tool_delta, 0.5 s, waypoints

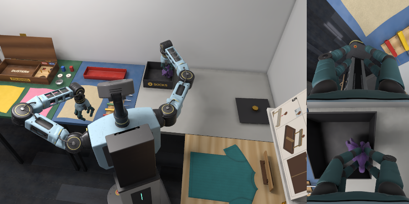R 60 1158 1398, 3 98 21, 99 0 -14, 2, tips 18 1 129, 19 20 130, -19 20 130, -19 -1 130. L -452 1168 973, 0 100 0, 76 0 65, 30, tips 19 23 131, 19 -23 131, -19 -23 131, -19 23 131. Base. Camera 1279, -2 74 68, 100 3 0

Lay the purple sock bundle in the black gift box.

R489446558500501500498t500526480i500458473m500458472r500537465 L500500500500500500499i500500500m500500500r500501500
